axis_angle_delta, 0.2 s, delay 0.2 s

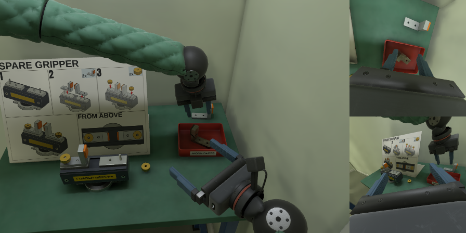R 552 -246 1077, 66 75 -7, 75 -66 4, 110. L 818 -235 988, 27 -14 -95, 18 -96 20, 50. Camera 160 -253 1539, 74 10 -66, 15 -99 2

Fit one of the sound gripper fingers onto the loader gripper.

right position: 0.0 -0.1 0.0; rotation: 0.85 0.39 0.35 0.1
left position: 5.1 -1.7 0.4; rotation: -0.23 0.31 0.92 38.9; gripper: 5.5
